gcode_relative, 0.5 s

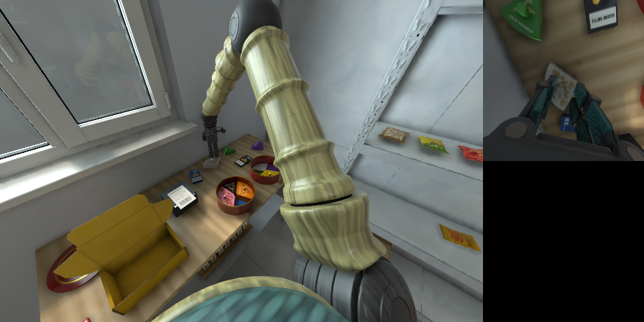R 820 -398 90, 0 0 -100, -92 40 0, 33. Base. Camera 118 -54 638, 62 -48 -62, -62 -79 0

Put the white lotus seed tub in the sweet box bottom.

G91 G1 X4.1 Y-1.1 Z-36.3
